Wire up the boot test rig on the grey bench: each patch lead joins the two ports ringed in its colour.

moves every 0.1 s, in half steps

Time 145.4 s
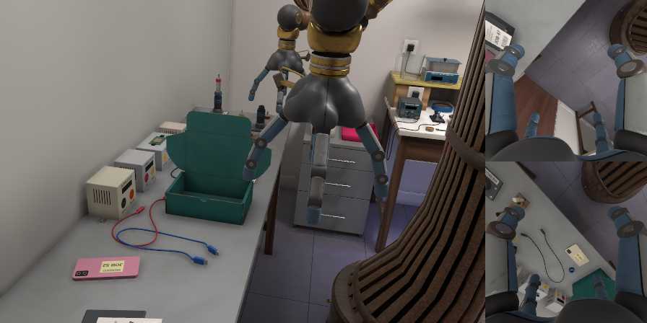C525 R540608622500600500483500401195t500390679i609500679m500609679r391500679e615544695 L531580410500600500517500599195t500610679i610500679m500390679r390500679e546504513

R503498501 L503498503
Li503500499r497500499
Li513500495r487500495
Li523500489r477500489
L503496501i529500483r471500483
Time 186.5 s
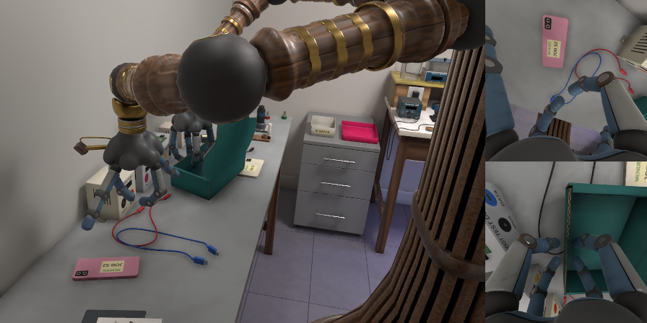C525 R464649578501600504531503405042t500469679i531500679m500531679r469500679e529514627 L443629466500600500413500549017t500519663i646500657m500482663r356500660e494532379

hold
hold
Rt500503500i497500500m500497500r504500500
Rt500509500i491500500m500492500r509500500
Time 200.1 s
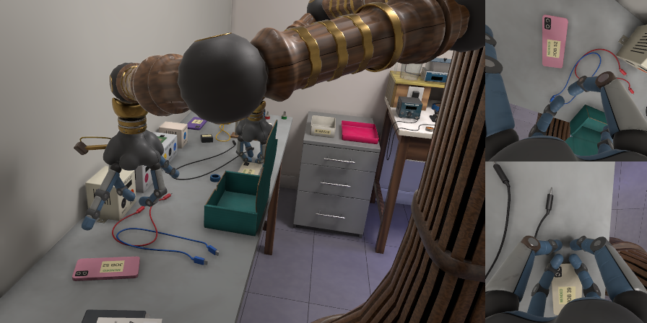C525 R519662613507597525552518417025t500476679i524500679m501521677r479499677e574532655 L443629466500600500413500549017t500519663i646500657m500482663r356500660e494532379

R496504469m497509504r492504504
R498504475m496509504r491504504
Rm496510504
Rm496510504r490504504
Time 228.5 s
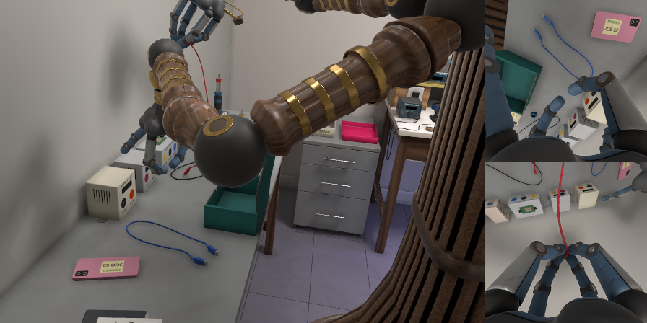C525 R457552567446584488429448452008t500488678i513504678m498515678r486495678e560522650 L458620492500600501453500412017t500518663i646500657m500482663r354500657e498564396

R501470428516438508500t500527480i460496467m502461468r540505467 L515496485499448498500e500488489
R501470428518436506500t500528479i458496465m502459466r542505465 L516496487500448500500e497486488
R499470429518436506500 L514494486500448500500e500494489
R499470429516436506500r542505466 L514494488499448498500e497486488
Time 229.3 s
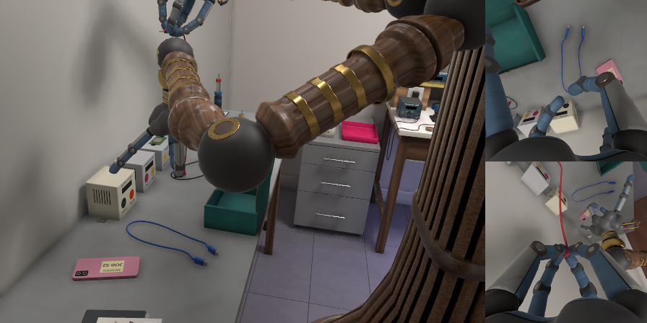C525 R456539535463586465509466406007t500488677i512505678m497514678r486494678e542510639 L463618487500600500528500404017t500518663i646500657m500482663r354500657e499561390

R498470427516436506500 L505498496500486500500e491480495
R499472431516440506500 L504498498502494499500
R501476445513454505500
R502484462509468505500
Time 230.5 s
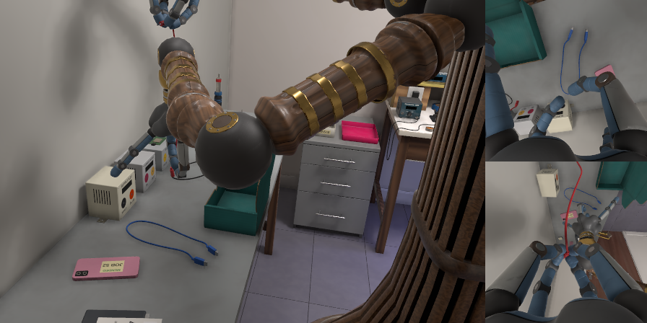C525 R455532518478590462557480420007t500488678i512505678m497514678r486494678e527505625 L464618486500600501535501406017t500518663i646500657m500482663r354500657e499559388

R504500500 L503498501
R505500502
L503498501
hold
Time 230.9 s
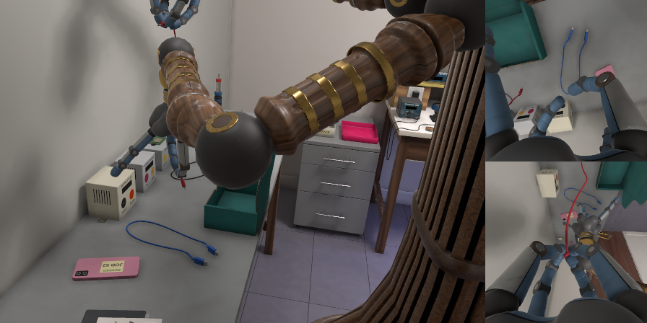C525 R455533518478590462557480420007t500488678i512505678m497514678r486494678e528505625 L464618486500600501535500406017t500518663i646500657m500482663r354500657e499559389

hold
hold
hold
hold
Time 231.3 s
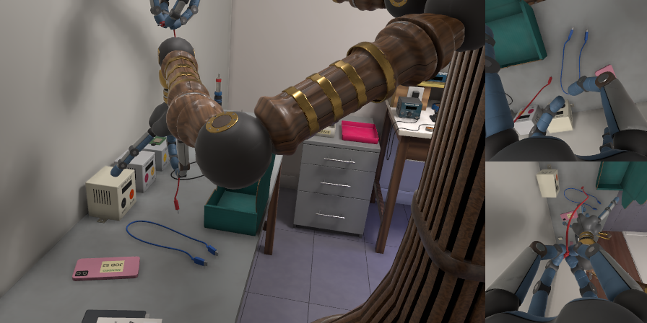C525 R455533518478590462557480420007t500488678i512505678m497514678r486494678e528505625 L464618486500600501535500406017t500518663i646500657m500482663r354500657e498559389

hold
hold
hold
hold
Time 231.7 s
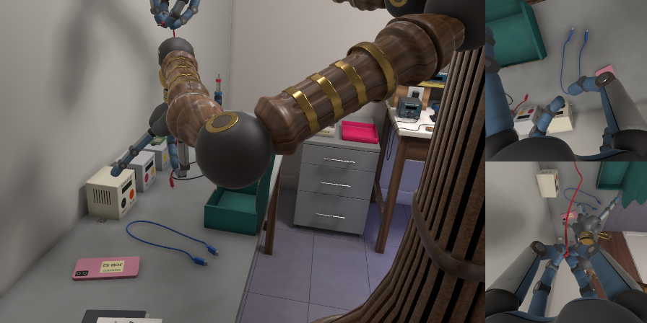C525 R455533518478590462557480420007t500488678i512505678m497514678r486494678e528505625 L464618486500600501535500406017t500518663i646500657m500482663r354500657e498559389

hold
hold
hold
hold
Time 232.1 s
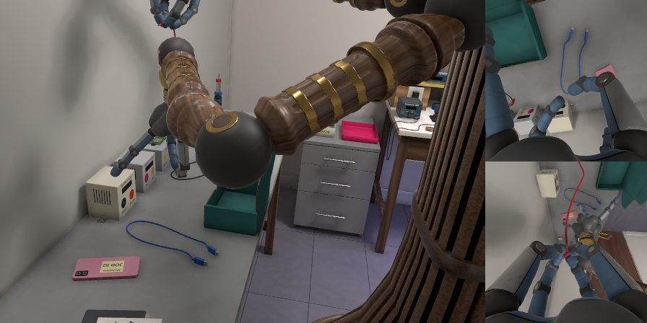C525 R455533518478590462557480420007t500488678i512505678m497514678r486494678e528505625 L464618486500600501535500406017t500518663i646500657m500482663r354500657e498559389

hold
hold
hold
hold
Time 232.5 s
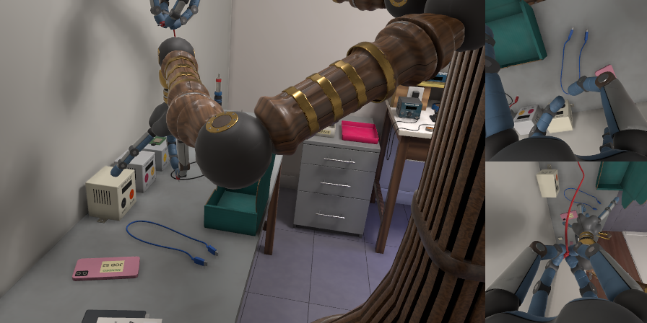C525 R455533518478590462557480420007t500488678i512505678m497514678r486494678e528505625 L464618486500600501535500406017t500518663i646500657m500482663r354500657e498559389

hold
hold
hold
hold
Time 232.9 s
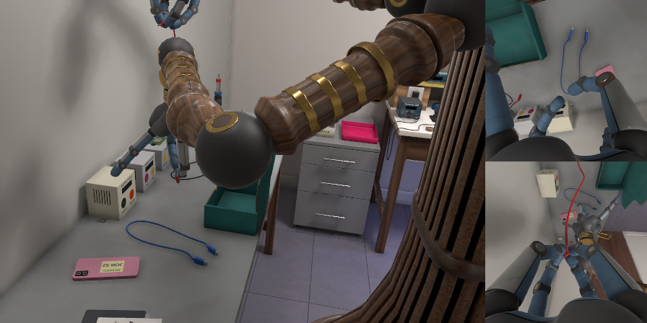C525 R455533518478590462557480420007t500488678i512505678m497514678r486494678e528505625 L464618486500600501535500406017t500518663i646500657m500482663r354500657e498559389

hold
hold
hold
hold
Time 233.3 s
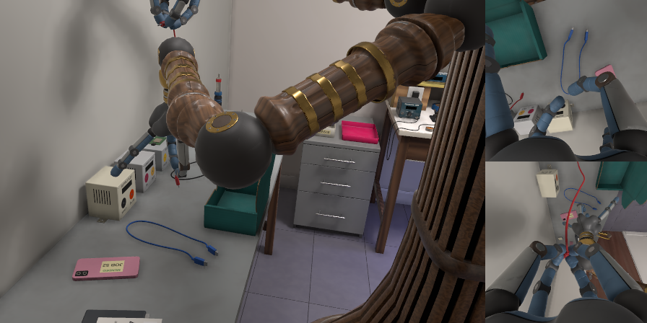C525 R455533518478590462557480420007t500488678i512505678m497514678r486494678e528505625 L464618486500600501535500406017t500518663i646500657m500482663r354500657e498559389

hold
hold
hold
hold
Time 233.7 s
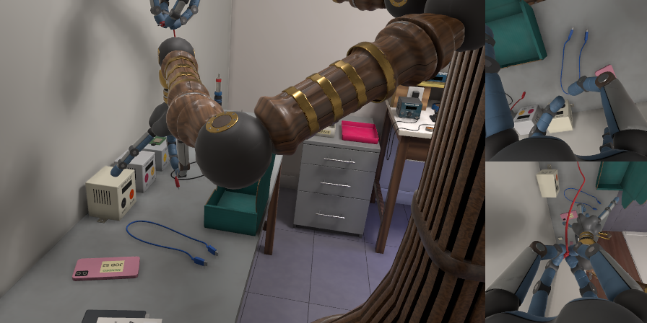C525 R455533518478590462557480420007t500488678i512505678m497514678r486494678e528505625 L464618486500600501535500406017t500518663i646500657m500482663r354500657e498559389

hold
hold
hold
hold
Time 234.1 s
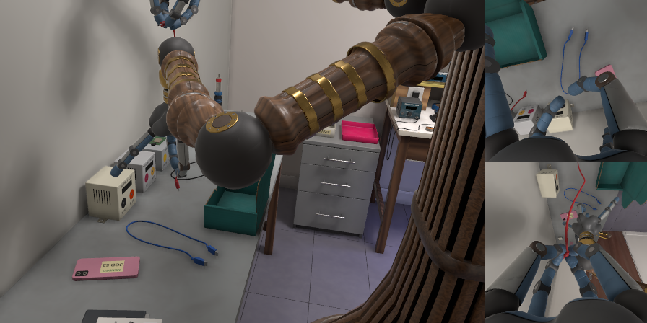C525 R455533518478590462557480420007t500488678i512505678m497514678r486494678e528505625 L464618486500600501535500406017t500518663i646500657m500482663r354500657e498559389

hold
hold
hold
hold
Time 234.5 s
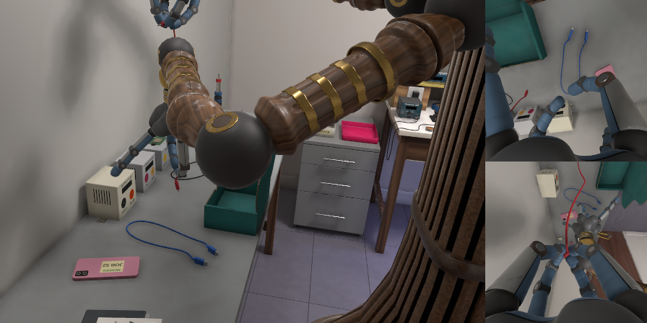C525 R455533518478590462557480420007t500488678i512505678m497514678r486494678e528505625 L464618486500600501535500406017t500518663i646500657m500482663r354500657e498559389

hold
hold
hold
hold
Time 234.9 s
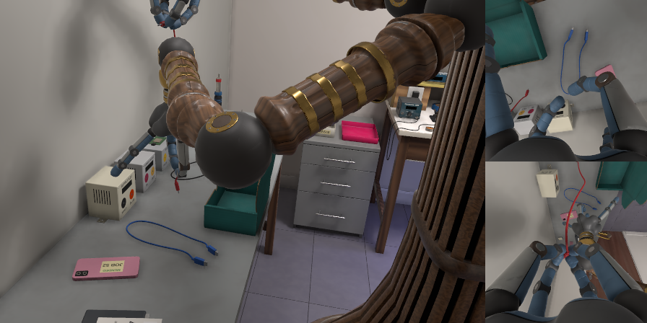C525 R455533518478590462557480420007t500488678i512505678m497514678r486494678e528505625 L464618486500600501535500406017t500518663i646500657m500482663r354500657e498559389

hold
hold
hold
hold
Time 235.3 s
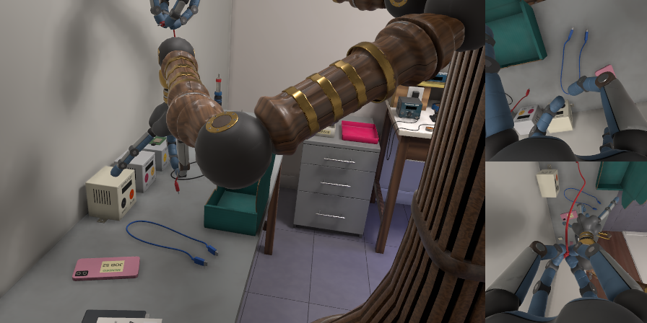C525 R455533518478590462557480420007t500488678i512505678m497514678r486494678e528505625 L464618486500600501535500406017t500518663i646500657m500482663r354500657e498559389

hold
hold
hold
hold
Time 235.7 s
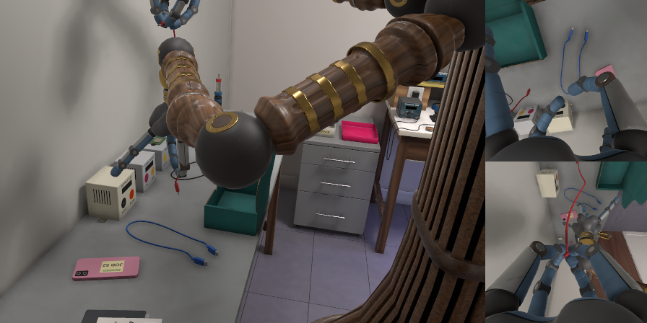C525 R455533518478590462557480420007t500488678i512505678m497514678r486494678e528505625 L464618486500600501535500406017t500518663i646500657m500482663r354500657e498559389

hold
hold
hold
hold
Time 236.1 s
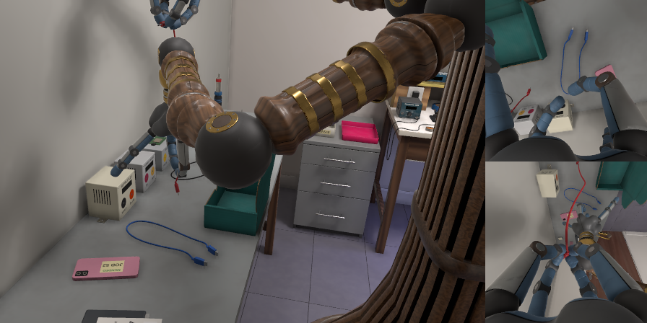C525 R455533518478590462557480420007t500488678i512505678m497514678r486494678e528505625 L464618486500600501535500406017t500518663i646500657m500482663r354500657e498559389

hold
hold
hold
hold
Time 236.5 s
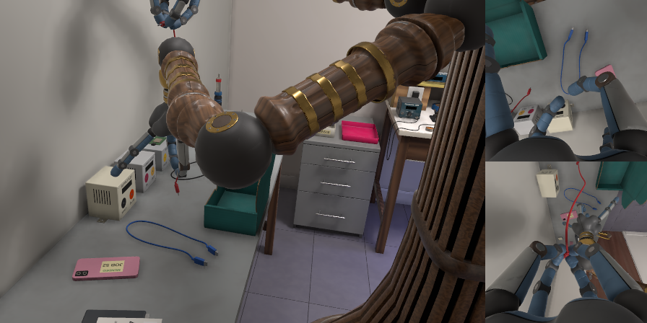C525 R455533518478590462557480420007t500488678i512505678m497514678r486494678e528505625 L464618486500600501535500406017t500518663i646500657m500482663r354500657e498559389

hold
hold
R503500501
R503510503
R504522505e501512502
